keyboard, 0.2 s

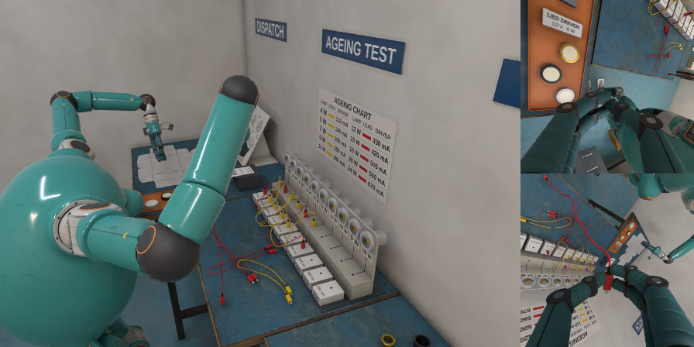R -93 333 810, -20 71 68, -79 -53 32, 5, tips 0 -10 144, 12 12 146, -12 12 147. L -426 593 1351, 24 86 -45, 41 -51 -75, 0, tips 0 5 144, 12 -3 146, -12 -3 146. Base. Camera 824, -2 45 89, 100 3 0

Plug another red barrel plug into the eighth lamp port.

R> d7 f13 w3 x5
